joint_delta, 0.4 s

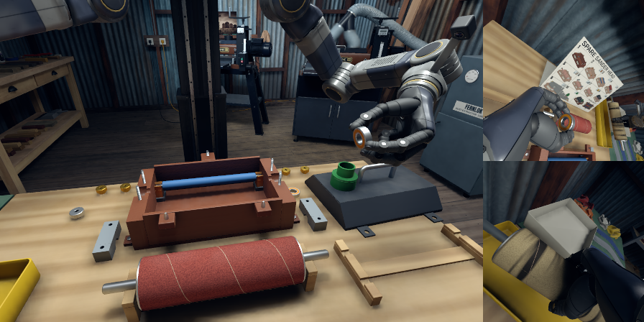R joints 40 77 -94 61 44 -90 105, 597 -391 126, -1 0 -100, 19 -98 -1, 67, tips 15 8 125, 20 91 128, 4 89 126, -13 89 122, -28 89 109. L joints 92 45 -77 99 99 -70 47, 453 233 240, 1 -98 -21, -86 -11 49, 26, tips 14 -25 124, 24 -66 126, 6 -67 126, -10 -43 56, -22 -42 51. Torso joints 678. Base. Camera 773 -21 397, -86 16 -48, 18 98 0

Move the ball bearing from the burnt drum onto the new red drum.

R420480511361500509538485t500552484i500485501m500481497r500493500l501497501 L504499499502501498498485t503469489i498517495m499516494r500500500l500500500
